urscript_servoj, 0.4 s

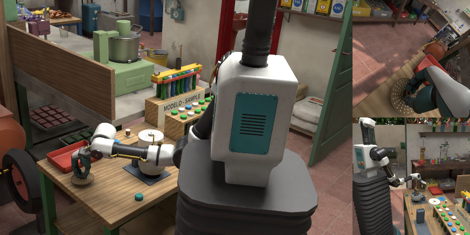R joints 17 4 76 -11 -59 26, 537 -297 33, -2 1 -100, 92 -39 -2, 9, tips 15 34 124, 24 59 125, 7 59 126, -10 40 62, -21 40 56. Torso joints 447. Base. Camera 109 880 881, 6 -90 -43, -99 -10 6
servoj([0.2938, 0.0662, 1.3213, -0.1951, -1.0358, 0.4524])
rq_move(230)
set_thumb([0.015, 0.034, 0.124])
set_index([0.024, 0.059, 0.125])
set_middle([0.007, 0.059, 0.126])
set_ring([-0.010, 0.040, 0.062])
set_little([-0.021, 0.040, 0.056])
set_torso([0.447])
set_base([0.000, 0.000, 0.0000])

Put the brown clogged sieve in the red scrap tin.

servoj([0.4160, 0.2490, 1.2341, 0.0168, -1.0647, 0.3666])
rq_move(255)
set_thumb([0.017, 0.047, 0.120])
set_index([0.023, 0.053, 0.124])
set_middle([0.006, 0.052, 0.123])
set_ring([-0.010, 0.040, 0.058])
set_little([-0.021, 0.040, 0.054])
